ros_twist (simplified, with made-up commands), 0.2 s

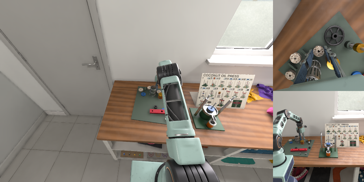R 715 -39 33, 7 -5 -100, -55 -83 0, 44. Base. Camera 1 140 737, 70 4 -71, 6 -100 0

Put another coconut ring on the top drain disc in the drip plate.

twist: {linear: {x: 0.000, y: -0.005, z: 0.080}, angular: {x: 0.00, y: 0.00, z: 0.00}}
gripper: {position: 0.042}
cmd_vel: {linear: {x: 0.000, y: 0.000}, angular: {z: 0.00}}
